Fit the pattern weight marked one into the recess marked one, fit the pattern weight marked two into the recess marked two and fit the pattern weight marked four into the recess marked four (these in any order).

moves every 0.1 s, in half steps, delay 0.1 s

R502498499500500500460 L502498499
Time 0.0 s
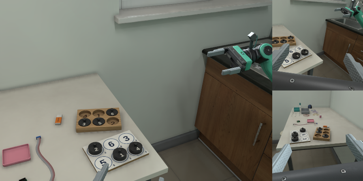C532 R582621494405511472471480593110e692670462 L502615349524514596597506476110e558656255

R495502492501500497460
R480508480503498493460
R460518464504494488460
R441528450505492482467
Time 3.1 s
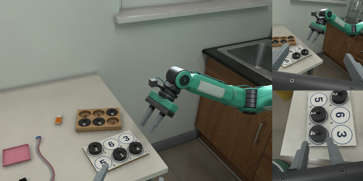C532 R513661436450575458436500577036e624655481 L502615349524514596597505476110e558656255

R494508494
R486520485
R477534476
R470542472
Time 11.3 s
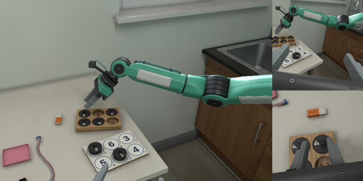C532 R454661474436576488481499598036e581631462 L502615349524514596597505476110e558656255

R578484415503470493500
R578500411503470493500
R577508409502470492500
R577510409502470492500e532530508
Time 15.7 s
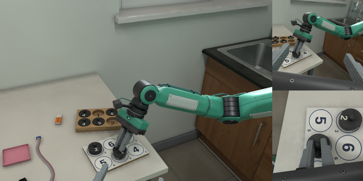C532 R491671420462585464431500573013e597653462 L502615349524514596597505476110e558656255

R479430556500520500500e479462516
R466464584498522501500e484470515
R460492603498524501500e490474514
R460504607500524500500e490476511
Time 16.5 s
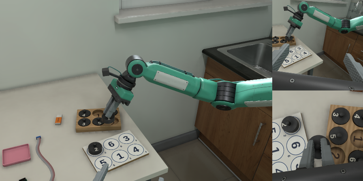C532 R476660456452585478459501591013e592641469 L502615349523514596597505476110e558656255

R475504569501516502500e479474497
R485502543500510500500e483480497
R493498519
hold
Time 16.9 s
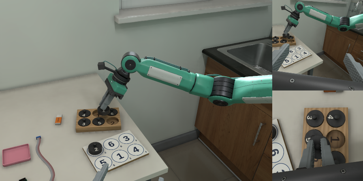C532 R470662470450585482468501595013e588636469 L502615349524514596597505476110e558656255

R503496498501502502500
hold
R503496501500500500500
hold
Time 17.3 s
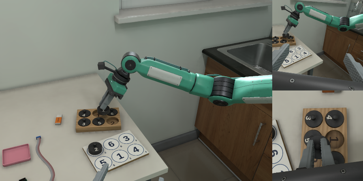C532 R470662470450585483468500595013e589636469 L502615349524514596597505476110e558656255

hold
R493500512
R483504525
R474514536
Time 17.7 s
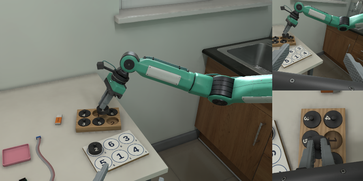C532 R469663472450585483468500595013e588635468 L502615349524514596597505476110e558656255

R472524537
R481526526
R494520513
R502510503
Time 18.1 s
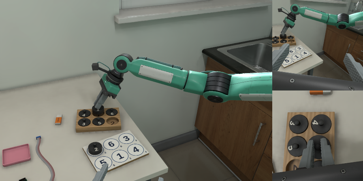C532 R464667478450585483468501595013e582630465 L502615349523514596597505476110e558656255

hold
hold
hold
R502498499
R502502499
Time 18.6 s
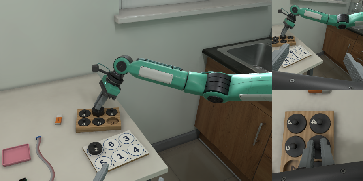C532 R464669478450585483468500595013e582630465 L502615349524514596597505476110e558656255

R502506499
R504508499
R504508499
R503512501
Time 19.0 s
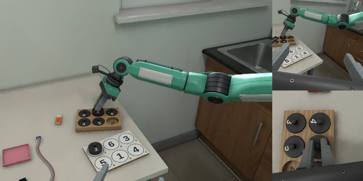C532 R464671478450585483468500595013e581630464 L502615349524514596597506476110e558656255

R502514499
R500518500
R499520498
R499510498
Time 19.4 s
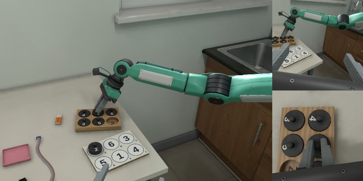C532 R464674478450585483468500595014e581631464 L502615349524514596597505476110e558656255

R504506499
hold
hold
hold
R502502499500500500523
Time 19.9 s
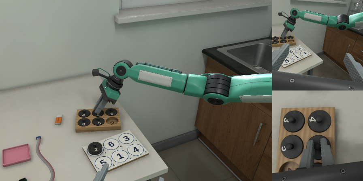C532 R463674478450585483468500595013e581631463 L502615349523514596597506476110e558656255

R502496499
hold
hold
hold
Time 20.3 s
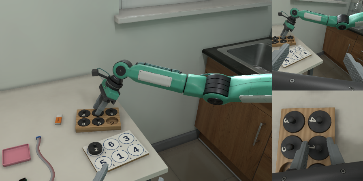C532 R463674478450585483468500595036e581631463 L502615349524514596597505476110e558656255

hold
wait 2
R504480499
R509460499501498502500
R514434493501490502500
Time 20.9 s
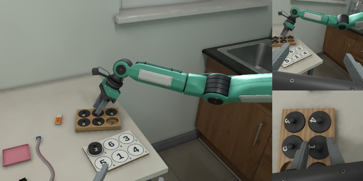C532 R463672478450585483468500595036e581631464 L502615349524514596597505476110e558656255

R518424481500484500500
R520430451500480500500e502490511
R523454423500478500500
R523482404499478498500
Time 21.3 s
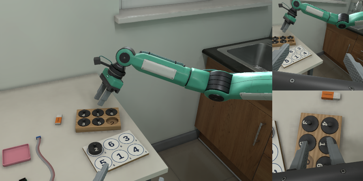C532 R467658471452585478457499590036e583630467 L502615349524514596597505476110e558656255

R522500398499478498500
R521512393500478500500
R519512397500478500500
R518512403500480500500e497520478
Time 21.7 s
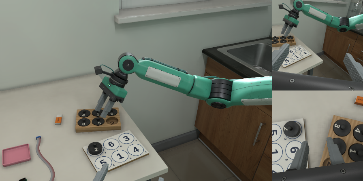C532 R471658453455585471445499584036e585636465 L502615349524514596597505476110e558656255

R518508414500482500500
R514506438500486500500
R508502461499490498500
R505500482
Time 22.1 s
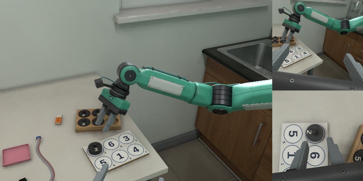C532 R474660434460585466434499575036e585641461 L502615349524514596597505476110e558656255

hold
R504498499
hold
R502500499
R497510495
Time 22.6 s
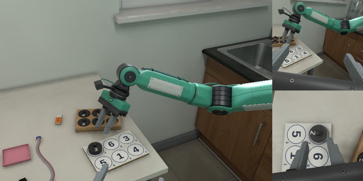C532 R474660433461585465433500574036e585641460 L502615349524514596597505476110e558656255

R491522489
R485536484
R481546482
R482544480
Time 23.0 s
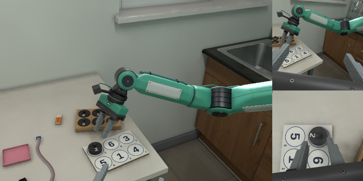C532 R473664431461585465433500574036e584642458 L502615349524514596597505476110e558656255

R486536485
R491524489
R494514494
R498506497
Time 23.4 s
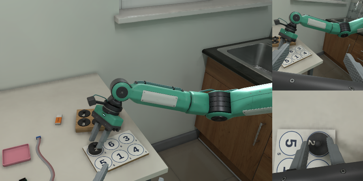C532 R469673427461585465433500574036e582643453 L502615349524514596597505476110e558656255

hold
R503498501
R503496501498500501464
hold
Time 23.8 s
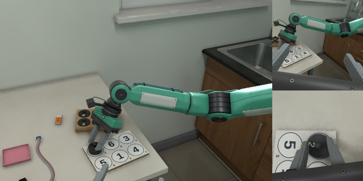C532 R468674427461585465433500574036e582643452 L502615349524514596597505476110e558656255

R503498501
hold
hold
hold
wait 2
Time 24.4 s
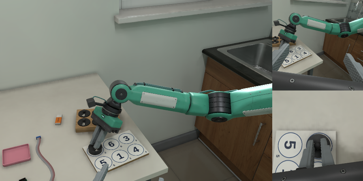C532 R468674427461585464433500574013e582643452 L502615349524514596597505476110e558656255

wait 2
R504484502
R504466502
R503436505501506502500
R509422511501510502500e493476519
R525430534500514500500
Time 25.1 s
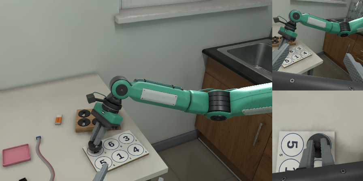C532 R468668427460585465434500575013e581642454 L502615349524514596597505476110e558656255

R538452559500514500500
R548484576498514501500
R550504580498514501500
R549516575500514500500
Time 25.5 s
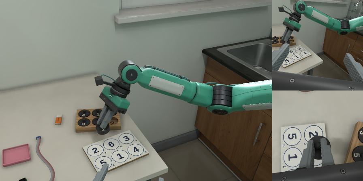C532 R475658438456585470442499582013e587642462 L502615349524514596597505476110e558656255

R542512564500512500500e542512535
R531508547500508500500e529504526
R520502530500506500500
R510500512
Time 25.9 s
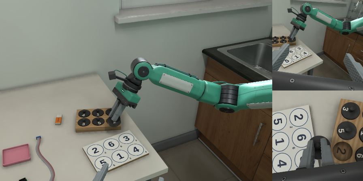C532 R483662452454585473450500586013e597645470 L502615349524514596597506476110e558656255

hold
hold
hold
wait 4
R497500517495500508500
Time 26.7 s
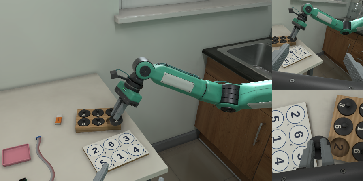C532 R484662453454585474451500587013e598645471 L502615349524514596597505476110e558656255

R491504534491500515500
R487514554486500523500
R485520558486500526500
R490526543490502518500
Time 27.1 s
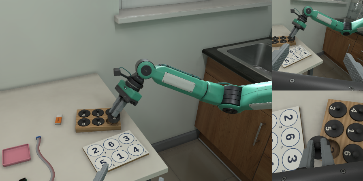C532 R481665462444576468451500587013e601648472 L502615349524514596597505476110e558656255

R496524519
R499512503
hold
hold
